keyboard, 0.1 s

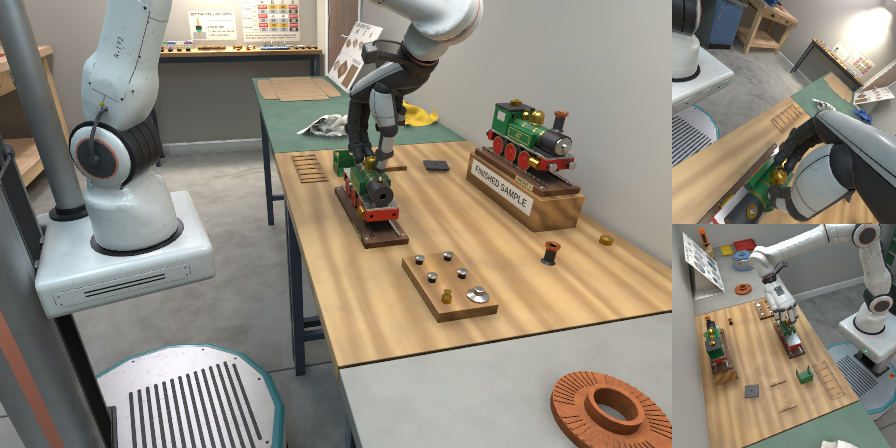R 71 279 769, 0 100 0, -47 0 88, 33, tips 21 39 177, 33 94 178, 9 93 178, -14 57 93, -31 55 84. Base. Camera 1260, 0 48 88, 100 -1 0

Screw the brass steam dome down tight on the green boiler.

> x2 thumb 0 3 0 middle 0 -2 0
